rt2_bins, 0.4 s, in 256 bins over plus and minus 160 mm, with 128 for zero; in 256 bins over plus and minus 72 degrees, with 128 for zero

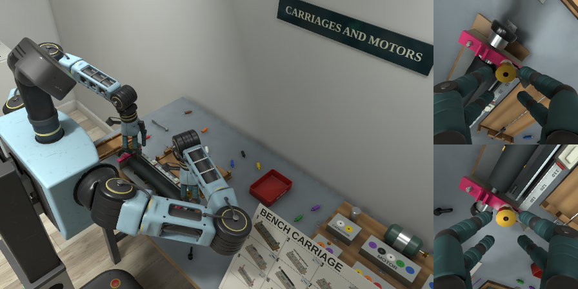R 370 -175 114, 5 -7 -100, 82 57 0, 32, tips 19 -24 131, 19 24 131, -19 24 131, -19 -24 131. L 370 144 113, 5 -7 -100, 82 57 0, 32, tips 19 24 131, 19 -24 131, -19 -24 131, -19 24 131. Base. Camera -158 -775 1039, 54 52 -66, 71 -71 3

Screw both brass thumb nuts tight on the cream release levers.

0 127 128 128 128 128 126 202 128 132 128 128 123 128 128 124 128 128 132 128 127 128 128 128 128 125 201 127 125 128 128 133 128 128 132 128 128 125 128 128 128 128
